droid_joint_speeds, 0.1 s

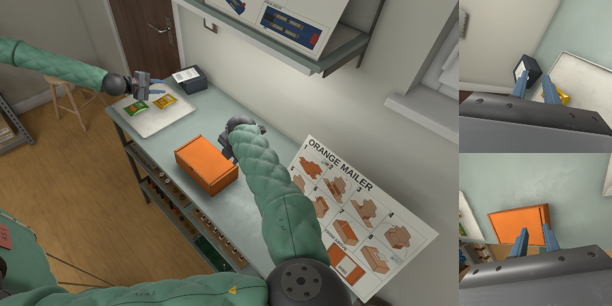R joints 111 43 -119 109 103 -52 57, 772 -127 162, 13 32 -94, 5 -95 -31, 30. L joints 98 68 -117 118 11 -39 18, 830 371 141, 89 -13 -43, -45 -27 -85, 30. Torso joints 693. Base. Camera 334 -595 948, 43 47 -77, 74 -68 0

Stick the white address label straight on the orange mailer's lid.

[0.00, 0.01, 0.00, 0.01, 0.00, 0.00, 0.00, 0.73, 0.07, 0.05, -0.16, -0.50, -0.13, 0.76, -0.69, 0.73, 0.000, 0.000, 0.000, 0.00]
